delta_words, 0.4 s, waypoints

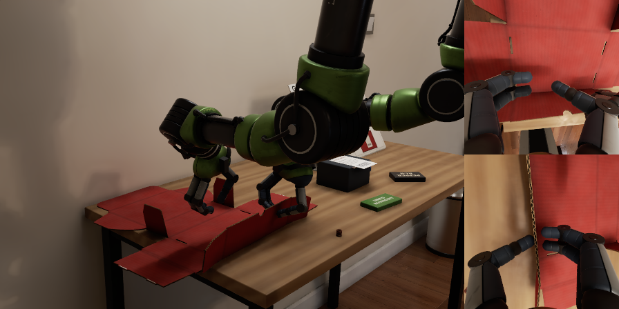R 96 452 1114, -42 90 -10, -74 -28 61, 9, tips 0 -18 130, 12 8 131, -12 8 131. L -37 419 1066, 2 98 19, 68 -16 72, 27, tips 0 23 130, 12 -21 130, -12 -22 131. Base. Camera 501, 0 27 96, 100 -1 0

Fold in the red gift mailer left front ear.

R left 1 down 1 tipaway 0 close 9t500506498i500494498m500494498 L right 45 up 13 near 106 tipaway 11 ccw 1 tipright 5 open 1t500500500i500500500m500500500 B500500500
